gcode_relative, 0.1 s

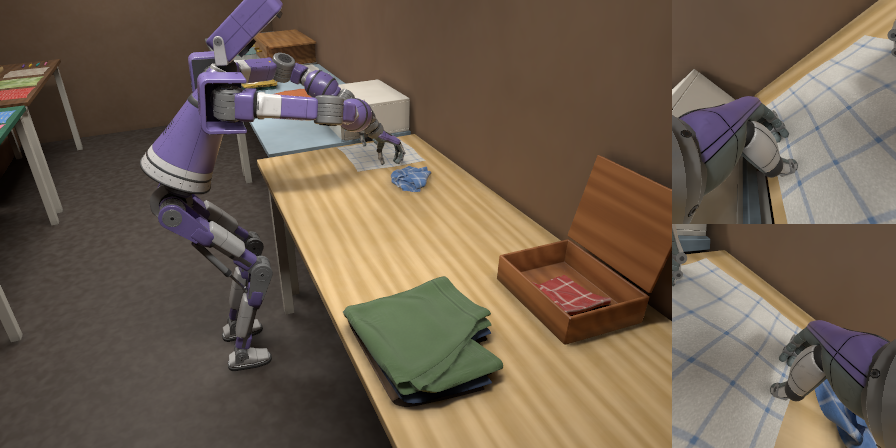R 670 -49 15, 0 0 -100, 100 0 0, 38, tips 15 20 124, 21 73 125, 4 73 125, -13 74 121. L 675 170 15, 0 0 -100, -100 1 0, 38, tips 15 -20 124, 21 -73 125, 4 -73 125, -13 -74 122. Base. Camera -70 -1841 820, 24 84 -49, 95 -30 -5

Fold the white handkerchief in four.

T1 G91 G1 X0.0 Y0.0 Z0.0 A0.0 B0.0 C0.0 S36.3
T1 M100 (thumb) -0.1 2.6 -0.1
T1 M100 (index) 0.0 -2.0 0.0
T1 M100 (middle) 0.0 -1.5 0.0
T1 M100 (ring) 0.0 -2.0 0.0
T2 G91 G1 X0.0 Y0.0 Z0.0 A0.0 B0.0 C0.0 S36.7
T2 M100 (thumb) -0.2 -2.6 0.0
T2 M100 (index) -0.1 2.1 0.0
T2 M100 (middle) 0.0 2.4 0.0
T2 M100 (ring) 0.0 3.0 0.0
